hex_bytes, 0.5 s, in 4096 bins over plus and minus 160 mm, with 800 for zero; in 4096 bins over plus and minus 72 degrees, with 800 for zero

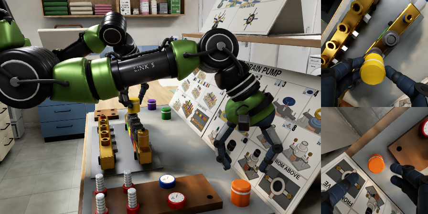R 168 270 469, 0 100 0, -94 0 34, 54, tips 0 -36 146, 12 35 146, -12 35 146. L -91 227 797, -2 100 -3, 65 4 76, 30, tips 0 23 144, 12 -25 146, -12 -24 146. Base. Camera 377, -1 30 95, 100 2 0

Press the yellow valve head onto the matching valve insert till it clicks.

7E781580080080080092480080080080080080080080080081580880B800800800E10800800800800800800800800800800800800
